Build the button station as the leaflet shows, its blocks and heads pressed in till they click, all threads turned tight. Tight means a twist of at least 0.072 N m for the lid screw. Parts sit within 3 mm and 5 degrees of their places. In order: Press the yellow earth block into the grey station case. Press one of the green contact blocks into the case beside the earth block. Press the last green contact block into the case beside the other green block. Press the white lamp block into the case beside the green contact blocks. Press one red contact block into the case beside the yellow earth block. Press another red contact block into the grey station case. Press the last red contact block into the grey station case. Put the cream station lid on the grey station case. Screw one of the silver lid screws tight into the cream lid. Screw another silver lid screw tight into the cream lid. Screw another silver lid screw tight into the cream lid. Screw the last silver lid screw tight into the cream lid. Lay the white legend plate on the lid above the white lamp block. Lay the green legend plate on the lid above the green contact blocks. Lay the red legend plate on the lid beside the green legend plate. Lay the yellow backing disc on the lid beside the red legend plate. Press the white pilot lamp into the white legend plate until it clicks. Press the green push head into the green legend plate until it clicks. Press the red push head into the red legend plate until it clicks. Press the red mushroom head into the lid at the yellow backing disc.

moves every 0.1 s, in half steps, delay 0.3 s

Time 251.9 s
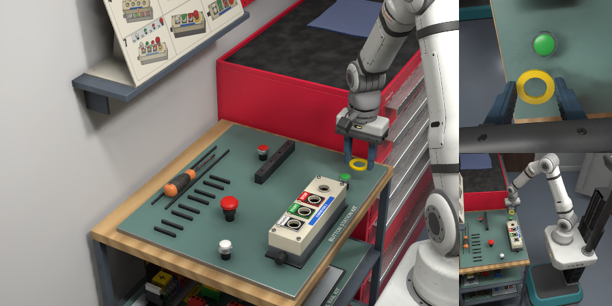C533 R565735596501600500414501551045e582602538

R443462422
R448478431
R458498445498500502500
R474516467
R488526484
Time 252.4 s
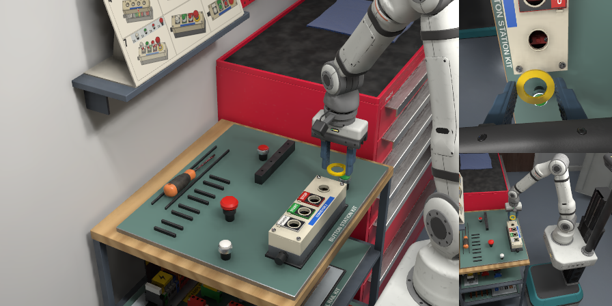C533 R550724575501600501414501551045e580596520

R497520496
R498508500
hold
hold
R498506500
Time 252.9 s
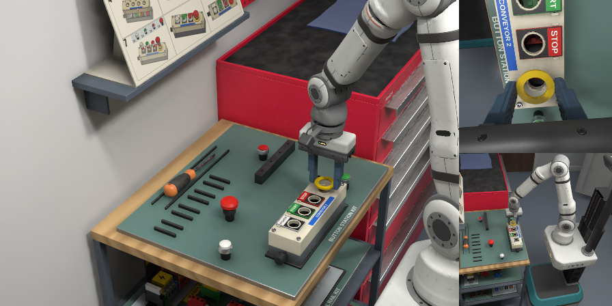C533 R545728569501600500414501551045e578597521

R496510498502500502500
R496512500
R500508500
R500508502
R500506500
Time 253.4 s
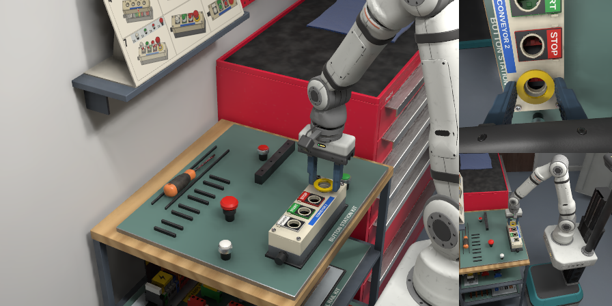C533 R545730569500600500414499551045e577597522

hold
hold
R500502500500500500508
hold
hold
hold
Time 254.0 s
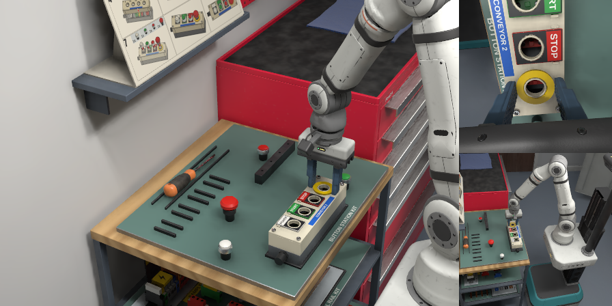C533 R545731569500600501414499551045e576597523

R502498498
R500486496
R495476493500500500489
R472480480
R450490466
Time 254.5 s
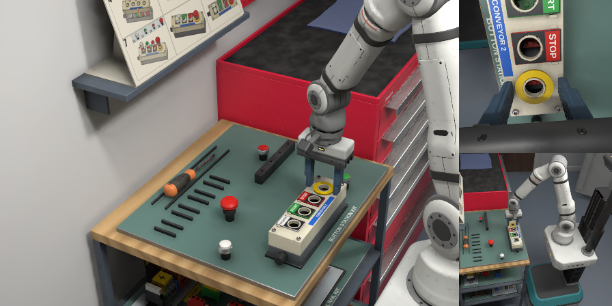C533 R545731569500600500414500551053e577597522

R427498453
R416500443
R411502439
R411502439
R411502439
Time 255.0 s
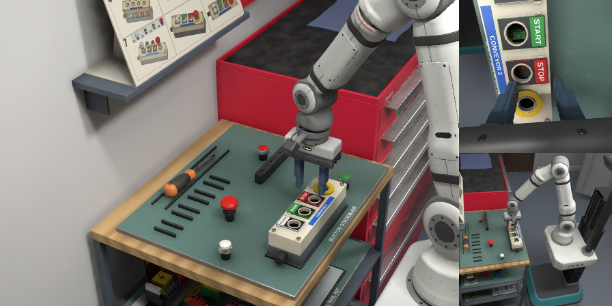C533 R533727561500600501414500551042e573597517

R411500439
R411502439
R413504441
R418510444
R427518451498500500500
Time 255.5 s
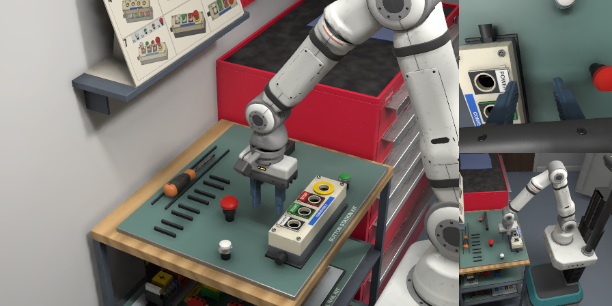C533 R509728544500600501414500551042e561599513

R452528468
R478530485
R494518497
R500506500
hold
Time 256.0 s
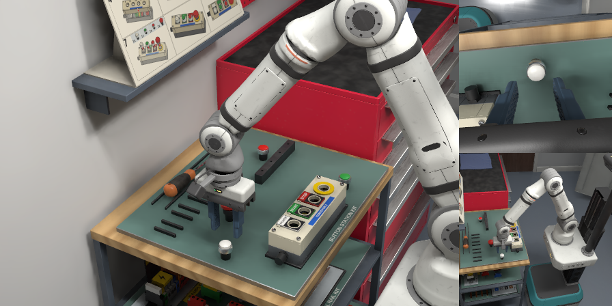C533 R492733532501600500414501551042e549605511

hold
R502516500500498502500
R504532500
R504536500498500502500
R502528500
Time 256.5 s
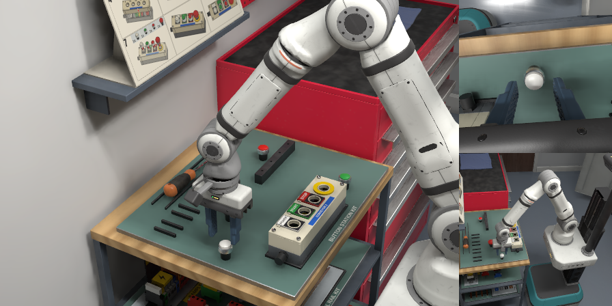C533 R492735532500600500413500550042e548605512

R502516500
hold
hold
R500500500500500500460
R500500500500500500460
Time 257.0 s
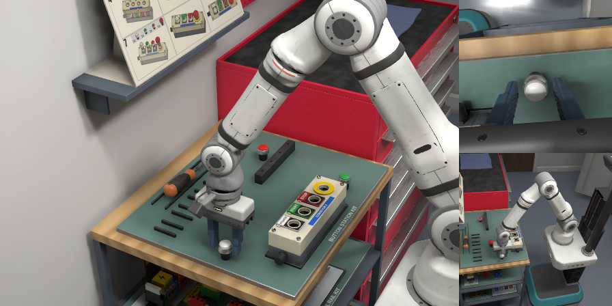C533 R492742532499600499413500550042e544608513

R500500500500500500460
hold
hold
hold
R500496500
R500480500
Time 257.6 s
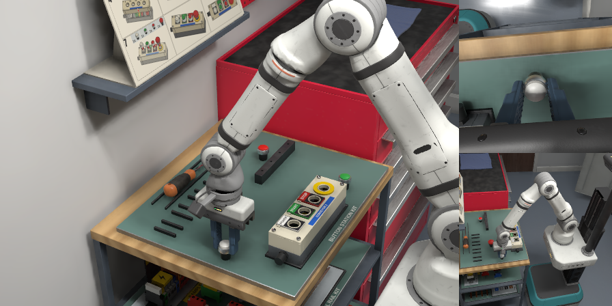C533 R492742532499600499413500550027e544608513

R506462501
R532448504
R559442509
R577440512
R587444513502500498500
R591446515
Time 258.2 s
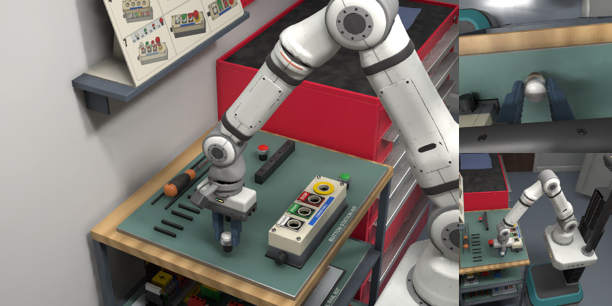C533 R496733533499600499414500550027e555602511

R591450515
R581466512
R567488510
R541512507
R518524504500500498500
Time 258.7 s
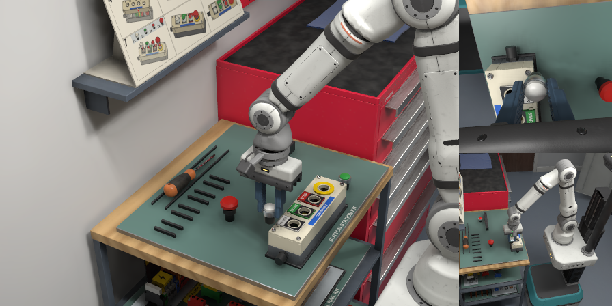C533 R519719537499600500413499550027e578593504

R504520500
hold
hold
hold
R500506502
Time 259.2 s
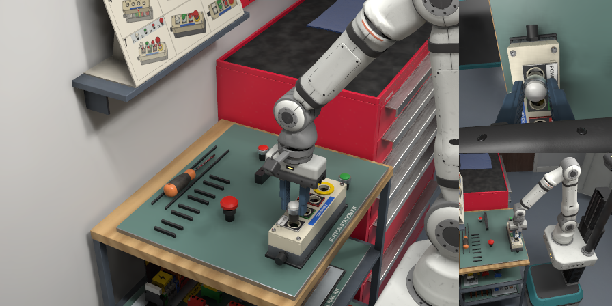C533 R527722538500600500413500550027e579593505

R502514502
R500516502
R500514502
R500516500
R500522500
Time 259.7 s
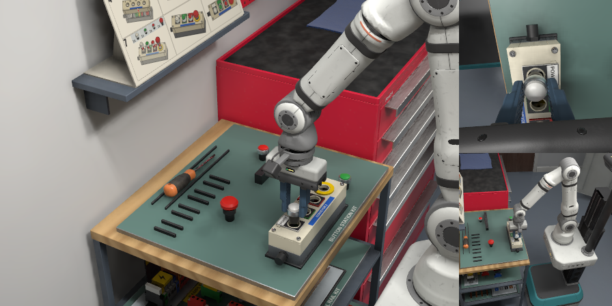C533 R527724538500600500413500550027e577594506

R500522500
R500518500
R500514500
R500516500
R500520500
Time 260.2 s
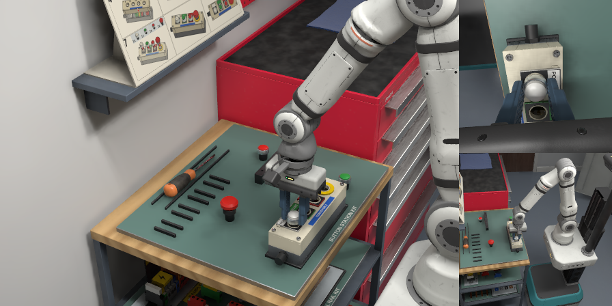C533 R527729538500600500413500550027e573595509

R500528500
R500530500500500498500
R500526500
R500510500
R500494500
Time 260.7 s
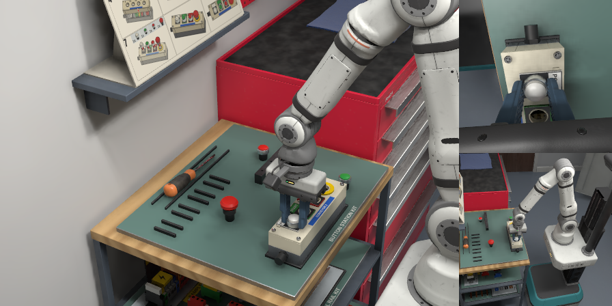C533 R527730538500600500414500550028e572595510

R500490500
hold
R500492500
hold
hold
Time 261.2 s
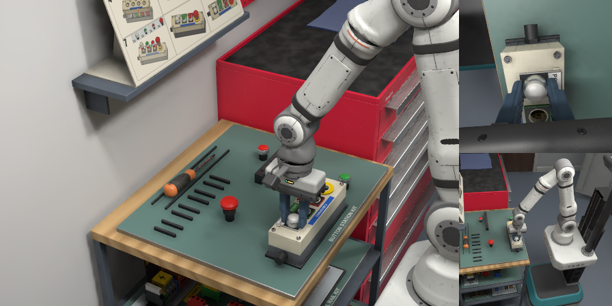C533 R527730538500600500414500550027e573595509

R500500498
R500504498502500500510
R500502500502500500509
R500500500
hold
R500496500
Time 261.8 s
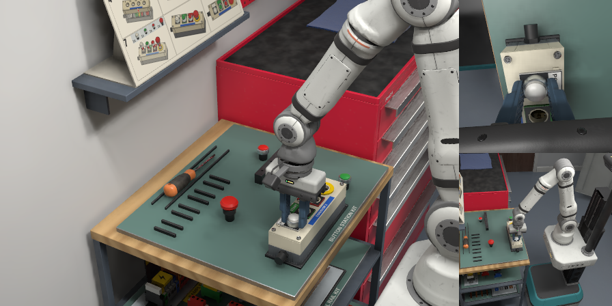C533 R527730538500600501414500550030e572595509

R500476500
R502456502500500500505
R512456516
R522472535
R537492563
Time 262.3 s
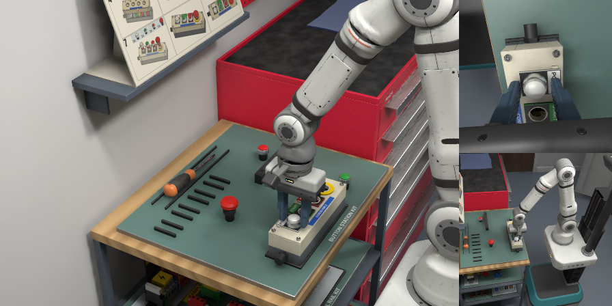C533 R527726538500600501414500550036e577594506

R550508583
R557516592
R559518594
R559518596
R559518596500500498500
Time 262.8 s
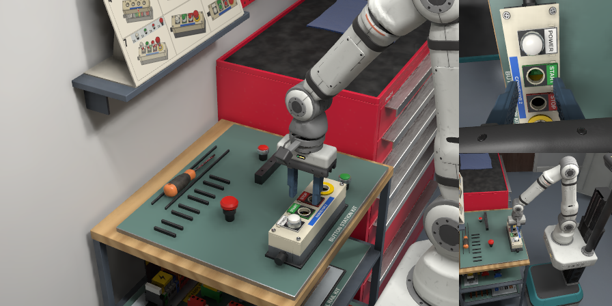C533 R536723553500600500414500550041e580594511

R559518596
R557520594
R554526587
R547532578
R532536552
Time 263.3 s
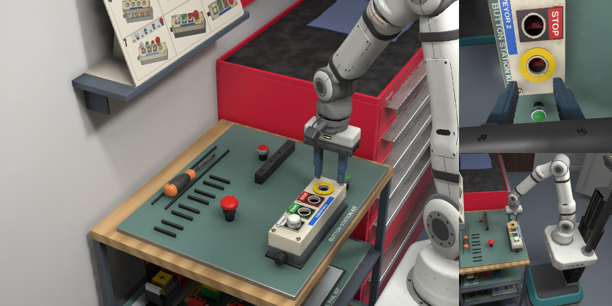C533 R551727578500600499414500550041e580598527

R515536524
R503522506
hold
hold
hold
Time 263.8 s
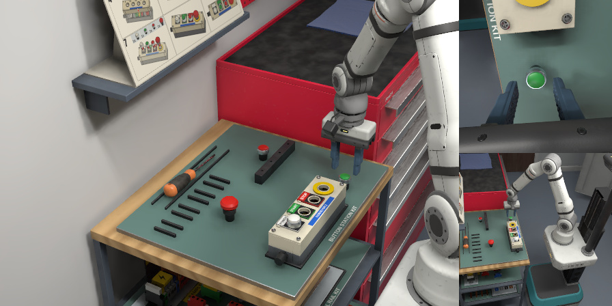C533 R559736592500600500414500550041e579603539

R500514498
R500526498500500502500
R500526500
R500520500
hold
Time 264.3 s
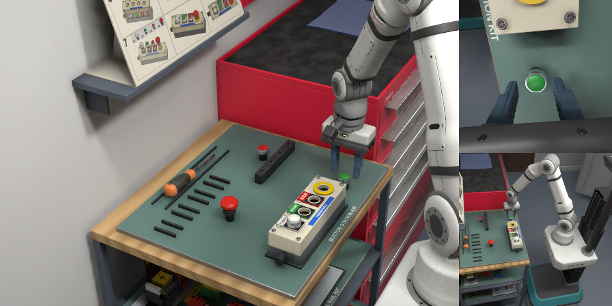C533 R559739592500600500414500550041e579604540

hold
R500500500
R500500500500502500460
R500500500500502500460
R500500500500500500460
R500500500500498500466
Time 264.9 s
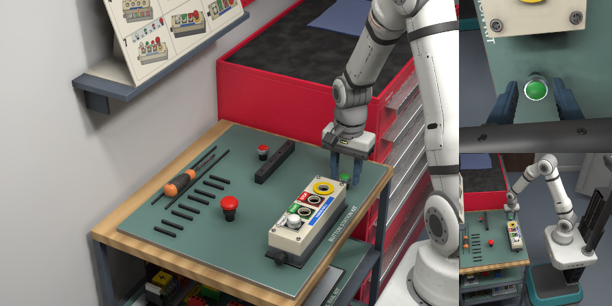C533 R559741592500600500414500550041e578605542

hold
hold
R500488500
R500466500
R497438492
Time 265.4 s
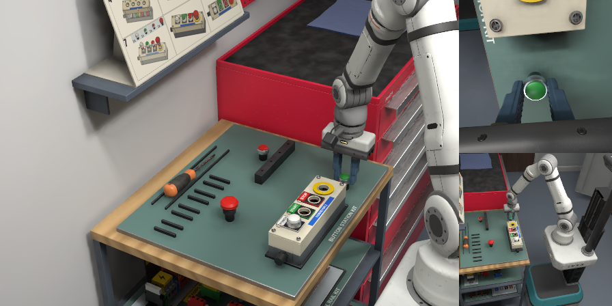C533 R559741592500600500414500550027e578605542

R489416478
R473418454
R458440430
R446466413
R441480406
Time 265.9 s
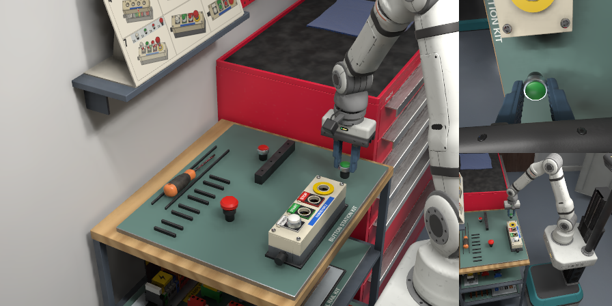C533 R558727589499600500414499550027e582598528

R441486404
R441488404
R443490406
R448494413
R460504435
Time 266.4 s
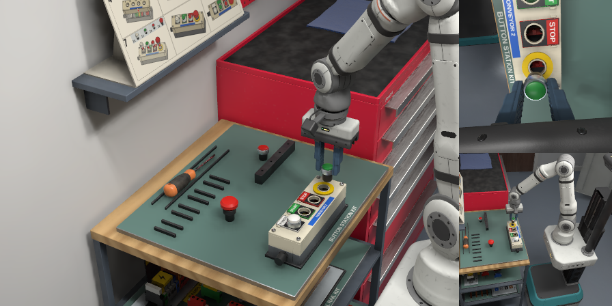C533 R543719565500600501414500550027e582594511

R476520463
R490524487
hold
R500504498
hold
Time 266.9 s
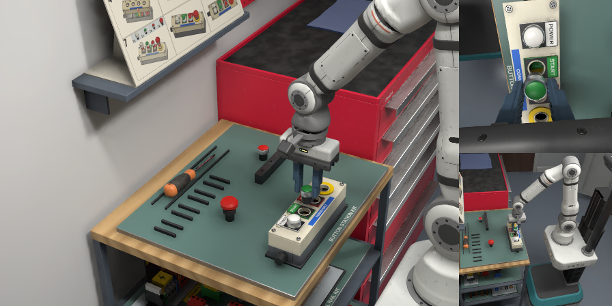C533 R534721548500600500414500550027e581593507

R500500500
R500504500
R498512500500500498500
R496518500
R496516501
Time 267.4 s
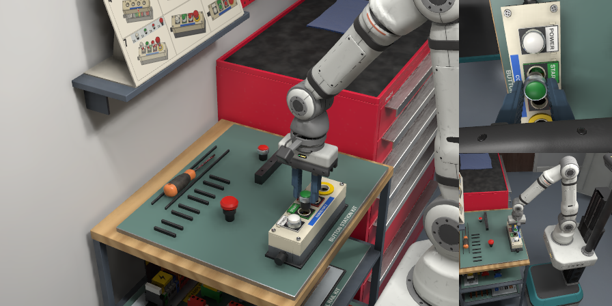C533 R533722548500600500414500550027e580593508

R500516500
R502518500
R500520500
R500518500
R500516500
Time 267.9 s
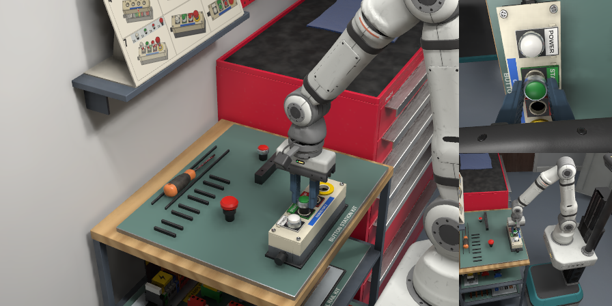C533 R533726548501600500414500550027e576594511

R500516500
R500518500
R500528500
R500532500
hold
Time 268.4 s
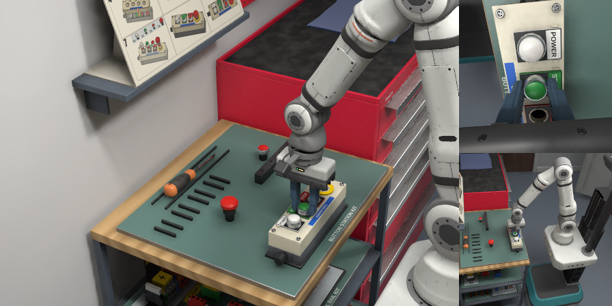C533 R533730548500600500414500550027e574595513

R500520500
R500500500
R500492498
R500490498
hold
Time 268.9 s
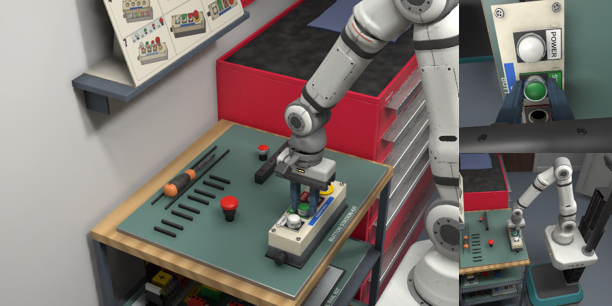C533 R533730548501600500414500550027e574596513

hold
hold
R500498500
R500502500500500500510
R500502500500500500509
hold
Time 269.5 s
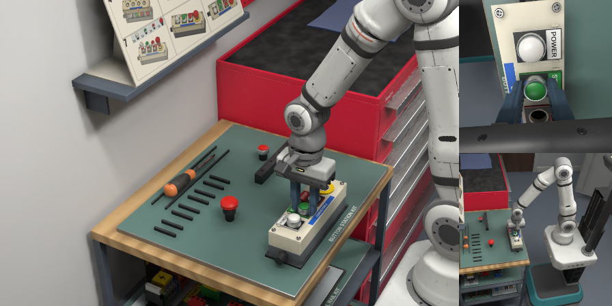C533 R533730548501600500414501550027e574595513

R500500500
R500498500
R500480500
R500462504500502500505
R495466526500512500500
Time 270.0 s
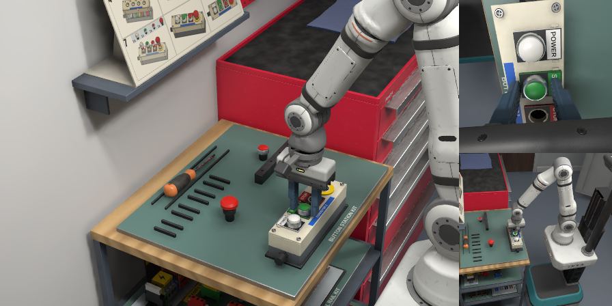C533 R533730548501600500414501550036e574595513

R487484553500522500500
R478502580500530500500
R476512596500536500500
R475518604500540500500
R475520604500540502500
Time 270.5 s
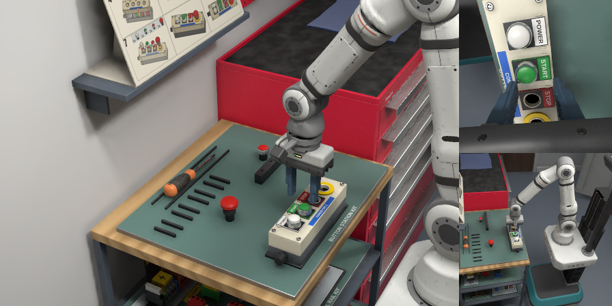C533 R531724556501600500420500560041e574596515

R475518602502540502500
R473518602502542500500
R473518603502542500500
R473518603500540500500
R475516602500540500500
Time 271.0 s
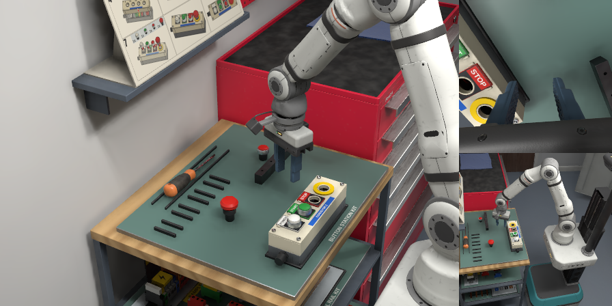C533 R524728583500600500447500585041e564605534

R475518602502540500500
R476518600502538502500
R477516592502536502500
R481512570502528500500
R488508545502518500500
